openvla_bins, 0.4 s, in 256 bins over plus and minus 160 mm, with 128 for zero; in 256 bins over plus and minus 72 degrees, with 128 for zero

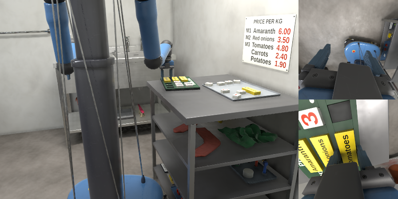R 120 -144 1672, 3 95 30, -100 5 -5, 47. L -496 -149 1651, 3 95 30, 100 -2 -6, 94. Base. Camera 1216, -3 -95 -30

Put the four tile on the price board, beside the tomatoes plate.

128 119 125 128 128 128 128 128 128 128 128 128 128 255 128 128 128
